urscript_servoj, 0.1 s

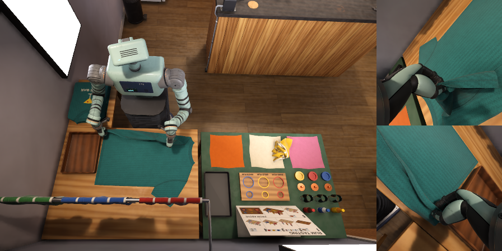R joints -8 19 -2 133 75 -143 69, 253 -274 61, -47 0 -88, 88 0 -47, 0, tips 18 38 102, 20 50 105, 3 47 105. L joints 11 15 -9 131 75 -152 83, 353 205 131, -27 1 -96, -96 2 27, 0, tips 15 -39 102, 19 -47 105, 6 -44 105. Torso joints 315. Base. Camera 761 280 1495, -37 3 -93, -2 100 4
servoj([-0.1471, 0.3351, -0.0281, 2.3211, 1.3135, -2.4897, 1.2012]) # right
rq_move(255) # right
set_thumb([0.018, 0.038, 0.102]) # right
set_index([0.020, 0.050, 0.105]) # right
set_middle([0.003, 0.047, 0.105]) # right
servoj([0.1959, 0.2574, -0.1651, 2.2887, 1.3152, -2.6542, 1.4567]) # left
rq_move(255) # left
set_thumb([0.015, -0.039, 0.102]) # left
set_index([0.019, -0.047, 0.105]) # left
set_middle([0.006, -0.044, 0.105]) # left
set_torso([0.315])
set_base([0.000, 0.000, 0.0000])

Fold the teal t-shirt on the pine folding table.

servoj([-0.1091, 0.3546, -0.0402, 2.2828, 1.3647, -2.5217, 1.2515]) # right
set_thumb([0.017, 0.060, 0.089]) # right
set_index([0.016, 0.030, 0.096]) # right
set_middle([0.004, 0.038, 0.100]) # right
servoj([0.2217, 0.2731, -0.1648, 2.2198, 1.3234, -2.6114, 1.3838]) # left
set_thumb([0.017, -0.063, 0.088]) # left
set_index([0.016, -0.027, 0.096]) # left
set_middle([0.004, -0.034, 0.099]) # left
